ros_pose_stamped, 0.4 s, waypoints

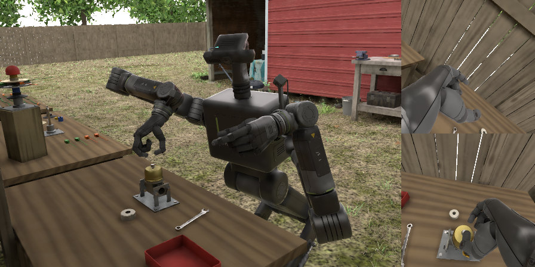R 442 -46 1004, 17 41 -90, 92 -38 0, 9, tips 18 30 106, 18 64 108, 6 44 74, -10 40 66, -21 39 59. L 447 242 1122, 54 -80 -27, -84 -55 -5, 41, tips 15 -8 125, 15 -85 126, 6 -44 74, -10 -40 66, -21 -39 59. Base. Camera 1068 800 1378, -68 -68 -28, -70 71 -4
right_pose: {position: {x: 0.4418, y: -0.0463, z: 1.0039}, orientation: {x: -0.810, y: -0.541, z: -0.191, w: 0.125}}
right_gripper: {position: 0.0087}
right_thumb: {thumb_x: 0.0175, thumb_y: 0.0301, thumb_z: 0.1060}
right_index: {index_x: 0.0180, index_y: 0.0637, index_z: 0.1078}
right_middle: {middle_x: 0.0065, middle_y: 0.0438, middle_z: 0.0739}
right_ring: {ring_x: -0.0097, ring_y: 0.0402, ring_z: 0.0657}
right_little: {little_x: -0.0214, little_y: 0.0388, little_z: 0.0594}
left_pose: {position: {x: 0.4471, y: 0.2424, z: 1.1224}, orientation: {x: 0.693, y: -0.392, z: 0.541, w: 0.271}}
left_gripper: {position: 0.0412}
left_thumb: {thumb_x: 0.0154, thumb_y: -0.0082, thumb_z: 0.1247}
left_index: {index_x: 0.0151, index_y: -0.0851, index_z: 0.1256}
left_middle: {middle_x: 0.0064, middle_y: -0.0437, middle_z: 0.0741}
left_ring: {ring_x: -0.0096, ring_y: -0.0400, ring_z: 0.0660}
left_little: {little_x: -0.0209, little_y: -0.0391, little_z: 0.0592}
base: {forward: 0.0000, left: 0.0000, turn_left: 0.000}

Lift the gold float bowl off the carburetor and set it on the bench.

right_pose: {position: {x: 0.4417, y: -0.0462, z: 1.0042}, orientation: {x: -0.841, y: -0.484, z: -0.209, w: 0.122}}
right_thumb: {thumb_x: 0.0174, thumb_y: 0.0299, thumb_z: 0.1061}
right_index: {index_x: 0.0178, index_y: 0.0633, index_z: 0.1071}
right_middle: {middle_x: 0.0064, middle_y: 0.0437, middle_z: 0.0732}
right_little: {little_x: -0.0212, little_y: 0.0388, little_z: 0.0594}
left_pose: {position: {x: 0.4467, y: 0.2424, z: 1.1228}, orientation: {x: 0.693, y: -0.393, z: 0.541, w: 0.271}}
left_thumb: {thumb_x: 0.0149, thumb_y: -0.0088, thumb_z: 0.1247}
left_index: {index_x: 0.0151, index_y: -0.0853, index_z: 0.1255}
left_middle: {middle_x: 0.0064, middle_y: -0.0438, middle_z: 0.0744}
left_ring: {ring_x: -0.0097, ring_y: -0.0401, ring_z: 0.0655}
left_little: {little_x: -0.0210, little_y: -0.0391, little_z: 0.0591}
